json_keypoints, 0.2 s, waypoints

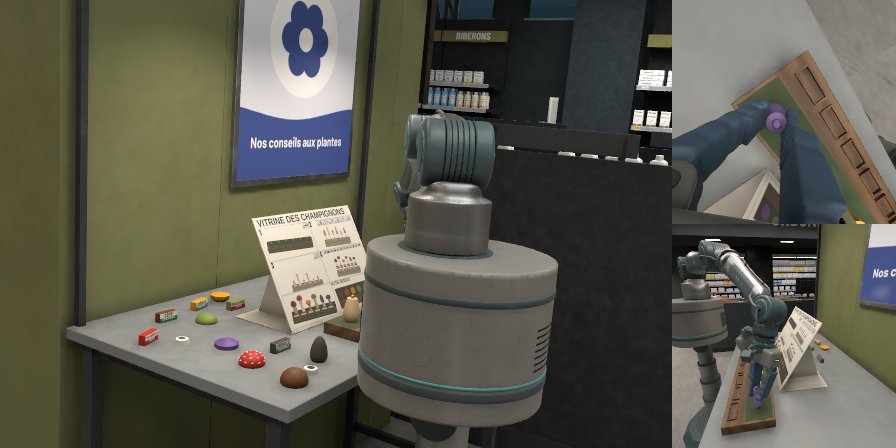R 304 -694 84, -25 -11 -96, -54 84 5, 20. Base. Camera -357 1223 569, 44 -88 -17, -89 -46 7
{"arm": {"points": [334.6, -681.0, 199.8, 314.7, -710.4, 83.4, 293.6, -677.0, 85.3]}, "base": [0.0, 0.0, 0.000]}

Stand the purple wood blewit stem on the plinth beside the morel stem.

{"arm": {"points": [334.9, -680.6, 193.8, 312.4, -705.9, 77.7, 296.6, -681.1, 79.1]}}
